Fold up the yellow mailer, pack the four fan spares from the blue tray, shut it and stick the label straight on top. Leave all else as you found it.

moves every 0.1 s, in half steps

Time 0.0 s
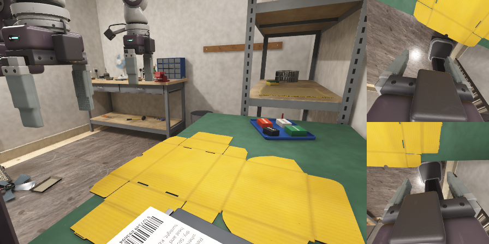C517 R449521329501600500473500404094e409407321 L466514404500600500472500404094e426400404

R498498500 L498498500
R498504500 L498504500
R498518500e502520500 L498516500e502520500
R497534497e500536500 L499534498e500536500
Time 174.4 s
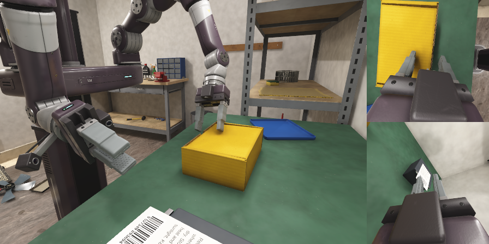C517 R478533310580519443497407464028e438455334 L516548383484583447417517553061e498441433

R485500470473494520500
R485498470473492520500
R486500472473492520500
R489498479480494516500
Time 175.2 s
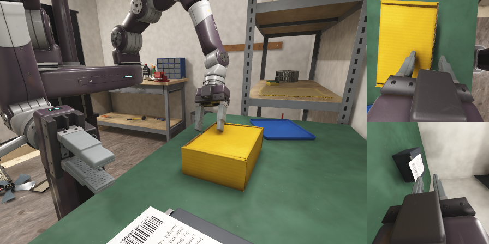C517 R475533302580520443516402488028e431454329 L516548383484583447417517553061e498441433

hold
R502514499 L498486501
R512542493500498500500 L498462501
R520554486 L506454501498498491489
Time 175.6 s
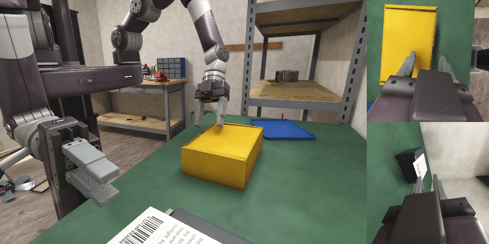C517 R477539301580520444517402488028e432458328 L516544383484583447417518553060e497438433

R522548485 L518468500497494479500
R523534483 L526482502497492469490
R525520483 L530486505496490464500
R522510485 L529486507496488464489
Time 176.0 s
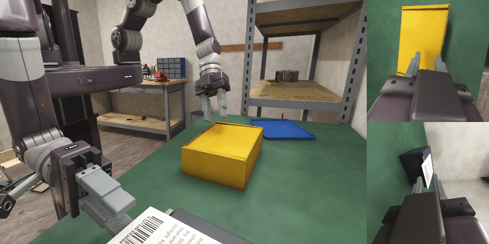C517 R482546296581520444516402488028e435466328 L522540383507583445420538547028e492432435

R517504490 L529484507496486464500
R509502496500500502472 L529484507498484465490e469498503
R502500500 L530484505498484467500
R500498502500500500500 L530484505498484467482
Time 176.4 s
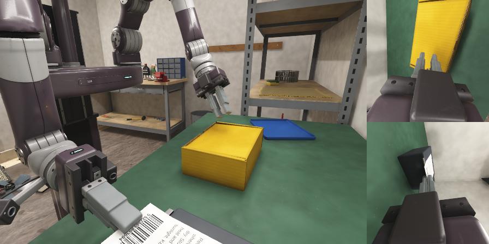C517 R484547295581520444517402489000e436467328 L529537383533577445428558537005e485432436

L529482507496484466500
R494498507 L529482509499484471500
R485490513 L529484509505484479500
R475478519 L525486508512488495500
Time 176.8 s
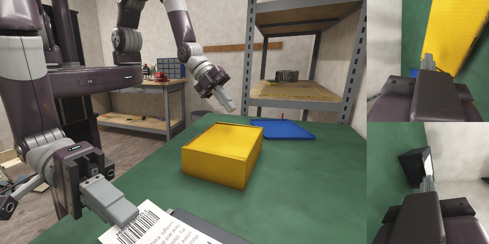C517 R482545296580520444517402488000e436466328 L535534384552570451435570531000e479434436

R475468517 L520488509518494510500
R477458517 L518490510524498520500
R480448516 L518492512525498524500
R482438516e486442505 L518490510525498526500e509492498
